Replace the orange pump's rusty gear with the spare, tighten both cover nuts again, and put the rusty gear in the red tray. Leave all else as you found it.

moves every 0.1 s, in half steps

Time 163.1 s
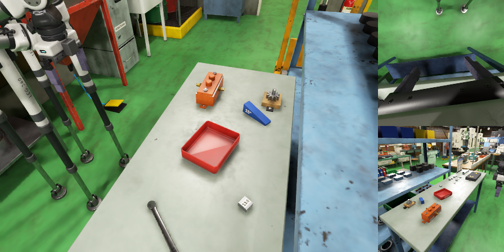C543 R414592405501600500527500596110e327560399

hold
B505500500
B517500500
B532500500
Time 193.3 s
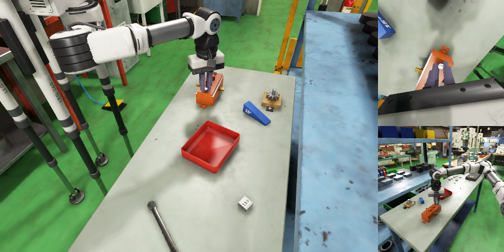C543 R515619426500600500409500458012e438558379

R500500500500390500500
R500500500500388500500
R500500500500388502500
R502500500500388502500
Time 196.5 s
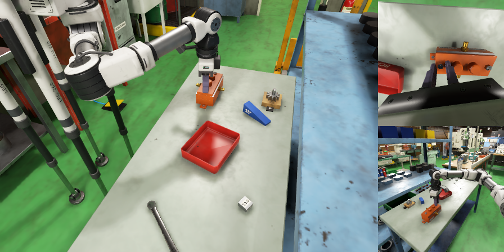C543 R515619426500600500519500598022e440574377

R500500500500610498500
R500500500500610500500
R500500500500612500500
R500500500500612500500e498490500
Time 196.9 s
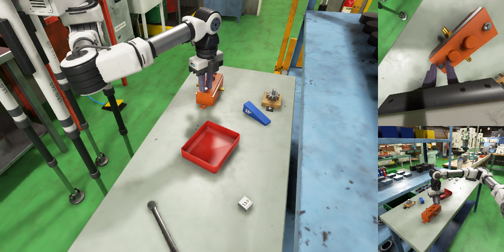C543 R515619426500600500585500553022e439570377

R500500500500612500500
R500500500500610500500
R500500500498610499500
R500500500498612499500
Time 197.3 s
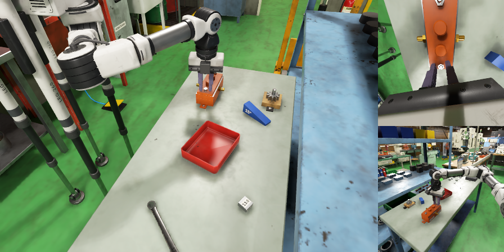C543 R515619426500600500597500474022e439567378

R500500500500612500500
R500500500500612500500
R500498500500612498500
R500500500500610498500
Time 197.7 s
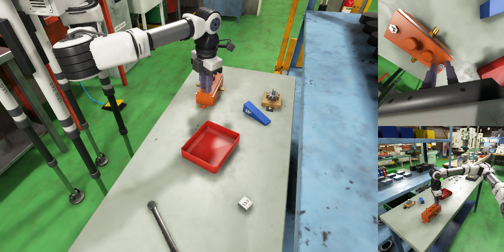C543 R515619426500600500546500411022e438562378

R500500500500610500500
R500500500500612500500
R500500500498612500500
R500500500498612500500e497476507
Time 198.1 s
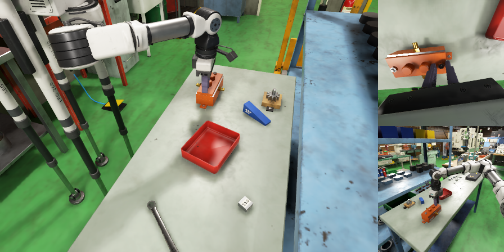C543 R515619426500600500467500406022e437556380

R500500500500610498500
R500500500500610498500e495480505
R500500500500612500500e500498500
R500500500500610500500e502498501
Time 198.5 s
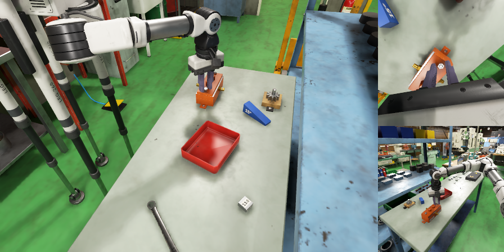C543 R515619426500600500408500460022e437553381

R500500500500604500500e500496502
R500498500498592500500e501512496
R500500500500558500500
hold
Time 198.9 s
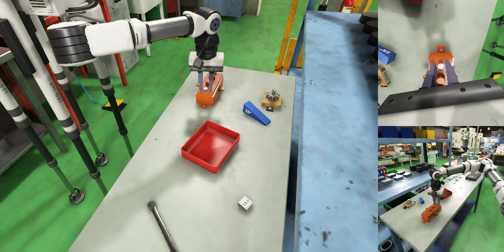C543 R515619426500600500401500514022e437554380

hold
R500500500498500500487
hold
hold
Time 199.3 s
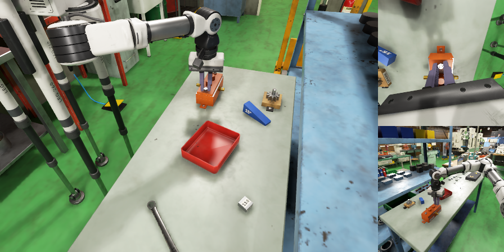C543 R515619426500600500401500514012e437554381

hold
R500500500500500500495
hold
R500500500500500500504
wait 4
R500498500502460500500
R500498500502420500500
R500498500500400500500
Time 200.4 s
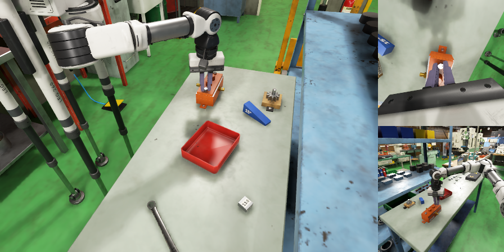C543 R515619426500600500401500485012e437556380

R500498500500392500500e504532493
R500498500500388500500
R500498500500390502500
R500498500500390502500
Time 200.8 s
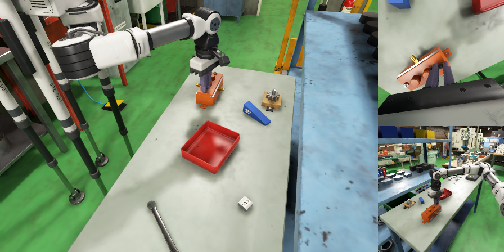C543 R515619426500600500442500419012e438562379

R500498500502388500500
R502498500502388500500
R502498501502388500500
R502498501500388500500
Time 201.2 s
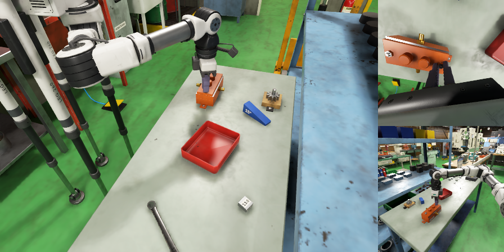C543 R515619426500600500521500402012e439566378

R500498502500388500500
R500498502502390500500
R500498502502390501500e506524499
R500498502502388501500
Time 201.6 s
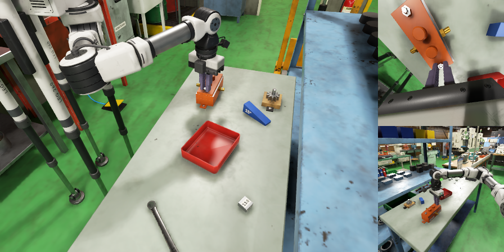C543 R515619426500600500586500448012e439571377

R500498502502388500500
R500498502502388500500
R500498502500388502500
R500498502500388502500e500486502
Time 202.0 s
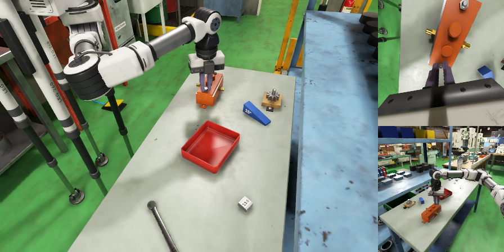C543 R515619426500600500596500528012e440574377

R500498502502388501500
R499498502502390500500
R499498502500390500500
R499498502500388502500
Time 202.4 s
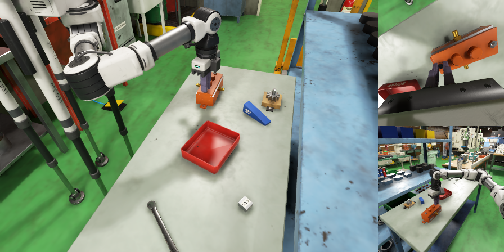C543 R515619426501600500545500589012e440574377

R499498502500388502500
R500500500500396502500
R500500500500408502500
R500498500500444500500
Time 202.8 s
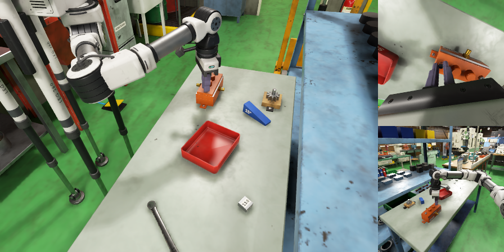C543 R515619426500600500471500596012e441577377

R500496500500478500500
hold
hold
hold
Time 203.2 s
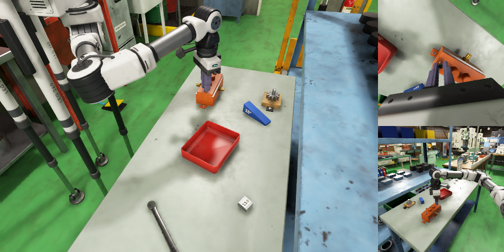C543 R515618426500600500462500592012e441577377

R500486500500504500500
R500472498500512500500e498476500
R502474491500540500500e488444501
R506486482500572500500e484442502
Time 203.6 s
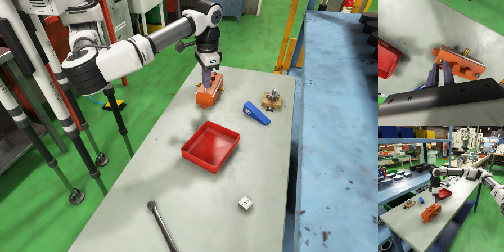C543 R515614425500600500482500598012e440570378

R507496478500592498500e486466501
R509498477500600498500
R509500475500604500500
R509500475500604500500
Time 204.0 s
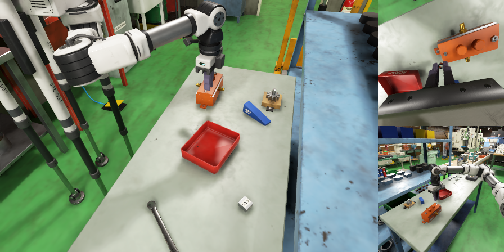C543 R517614420500600500553500585012e438565378

R509500475500604498500
R509500475500604498500
R510500475500604500500
R509500477500604500500
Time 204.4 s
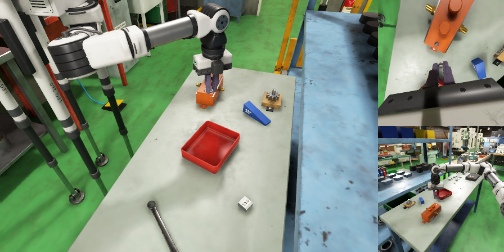C543 R519614415500600500594500533012e436560378

R509506477498604500500
R509516475498602500500
R508542480500588498500
R507566484500570498500
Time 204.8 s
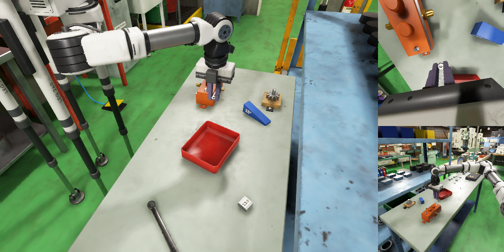C543 R521620410500600500590500456012e436558379

R504574491500542500500
R501568498
R500550500
R498530500500500498514
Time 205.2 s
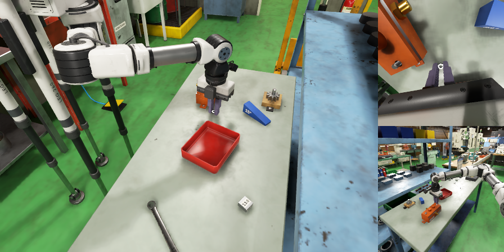C543 R521633409500600500584500445012e437564378

R498514500
R500504500
hold
hold
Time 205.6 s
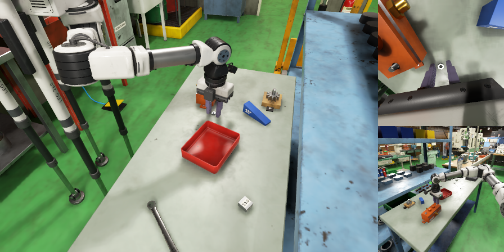C543 R521634409501600500584500445026e437565377

hold
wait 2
R500484500
R500464500
R500436500
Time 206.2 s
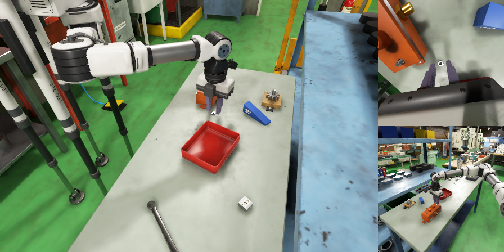C543 R521629409501600500584500445026e436563378

R500420502500502502500
R500422510500516502500
R503436522500534500500
R505460540498562500500
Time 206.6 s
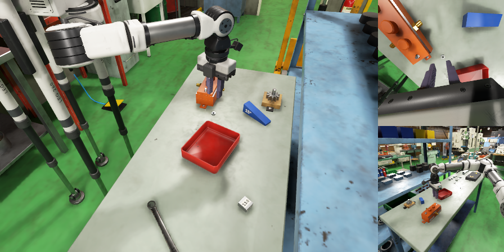C543 R522613412500600500572500431026e436555380

R505482554498584500500e526488512
R507496562500596500500e529500510
R507500564500600500500e530492513
R507500564498602500500e532498513
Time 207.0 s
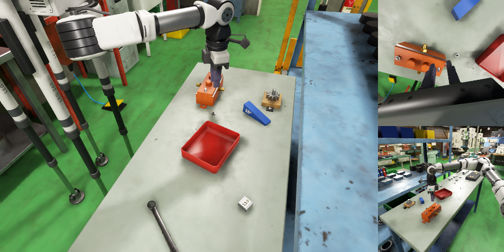C543 R523612426500600500510500401026e442552383

R507500564498602499500e532496515
R507500564500600498500e534506514
R507500562500600500500e535502516
R507502564500602500500e537504518
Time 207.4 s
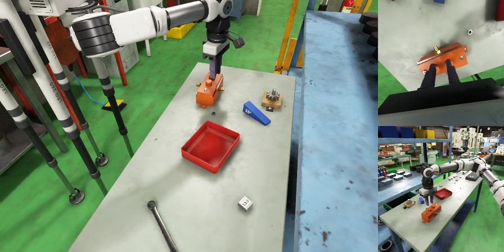C543 R524612440500600500440500420026e450552386

R507500564498602499500e538502520
R506500560500596498500e534494523
R505500554500586500500e533504519
R503508538500562500500e528516512
